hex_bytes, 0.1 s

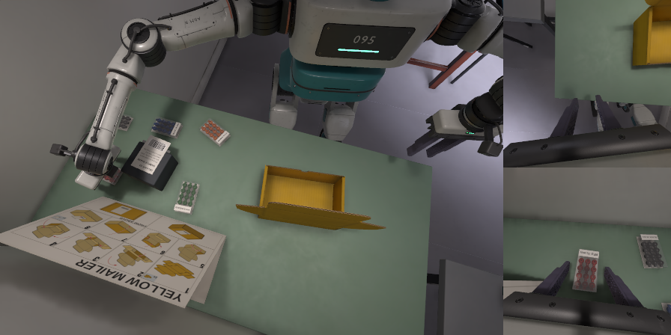R -481 732 256, -46 86 20, 39 0 92, 84. L 467 609 268, 0 100 0, -100 0 8, 42. Base. Camera 1501, 0 94 34, 100 0 0

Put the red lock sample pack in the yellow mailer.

7F080281D800800800572800800800800800800AB6800800800
